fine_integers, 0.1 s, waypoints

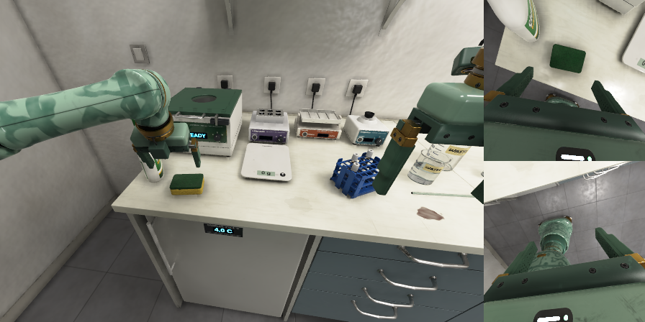R 387 -203 260, 0 0 -100, 0 -100 0, 110. L 554 241 133, 33 6 -94, 18 -98 0, 110. Camera 177 12 430, 80 11 -58, 14 -99 0
38655,-20297,26001,31415,-5,-18,11000,55415,24059,13336,-30499,-2745,-5220,11000

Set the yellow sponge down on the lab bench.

done
